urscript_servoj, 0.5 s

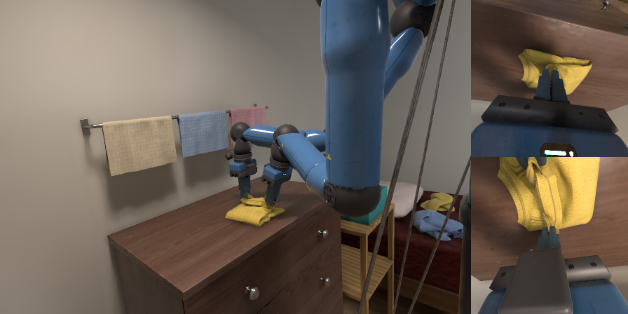R joints -29 27 75 -1 -101 -151, 536 39 253, 2 0 -100, 0 100 0, 4. L joints -34 -5 116 -11 -94 31, 419 40 253, 34 1 -94, 0 100 1, 7. Torso joints 844. Base. Camera -109 697 558, 71 -69 -18, -71 -70 -10
servoj([-0.5142, 0.4774, 1.3141, -0.0101, -1.7691, -2.6317]) # right
rq_move(245) # right
servoj([-0.5930, -0.0830, 2.0209, -0.1982, -1.6452, 0.5465]) # left
rq_move(236) # left
set_torso([0.844])
set_base([0.000, 0.000, 0.0000])

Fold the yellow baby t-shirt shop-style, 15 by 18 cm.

servoj([-0.4938, 0.4494, 1.3031, -0.0092, -1.7262, -2.6521]) # right
rq_move(252) # right
servoj([-0.6271, -0.0891, 1.9660, -0.2130, -1.5766, 0.5918]) # left
rq_move(238) # left
set_base([0.000, 0.000, -0.0002])
